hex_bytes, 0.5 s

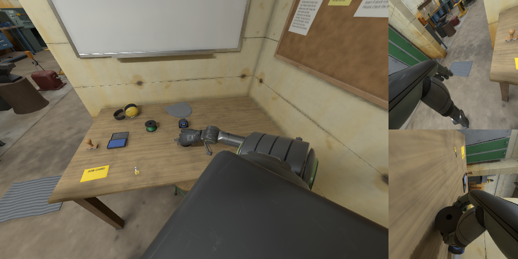R -50 641 602, -13 70 71, -98 0 -17, 59, tips 18 16 148, 28 94 149, 8 93 149, -12 48 73, -25 47 66. L -704 440 88, 0 100 0, 82 0 -58, 114, tips 18 13 147, 25 -124 148, 5 -125 149, -15 -125 145, -33 -123 122. Camera 1426, 0 67 74, 100 0 0

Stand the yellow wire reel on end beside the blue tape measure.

6417A96F6801A68A4B9CC8008008008008008008008008007F78147B97F280E7CF7FF800800800800800000800800800800800800800800800800800800800800800
